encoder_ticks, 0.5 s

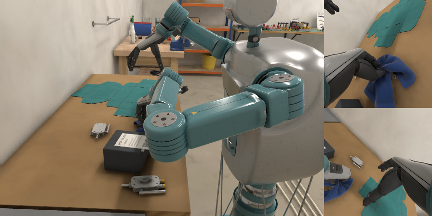R joints 125 39 -79 125 82 -98 84, 456 -122 1075, 0 0 -100, 100 0 0, 96, tips 15 -12 123, 21 106 124, 4 106 125. L joints 89 23 -81 122 48 -78 58, 445 -25 892, 2 -2 -100, -77 64 -3, 1, tips 22 -41 124, 22 -61 127, 4 -54 124. Torso joints 211. Base. Camera 385 844 1331, 1 -92 -40, -100 -2 2
3471,2494,1145,3471,2979,938,3006,96,15,-12,123,21,106,124,4,106,125,3056,2313,1121,3438,2599,1160,2708,1,22,-41,124,22,-61,127,4,-54,124,211,0,0,2048

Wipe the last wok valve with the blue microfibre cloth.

3471,2495,1146,3471,2980,938,3006,96,15,-12,123,21,106,124,4,106,125,3080,2401,1144,3491,2656,1170,2678,0,19,-70,109,19,-34,115,5,-47,121,211,0,0,2048
